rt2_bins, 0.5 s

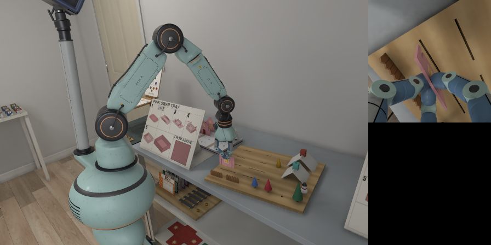R 392 -208 94, 0 0 -100, 65 -76 -1, 0, tips 0 -7 146, 8 5 147, -6 2 145. Base. Camera -400 -899 701, 59 72 -38, 74 -66 -10

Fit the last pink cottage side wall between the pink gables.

0 134 132 165 128 128 133 249 128 128 128 128 127 127 128 128 128 128 128 128
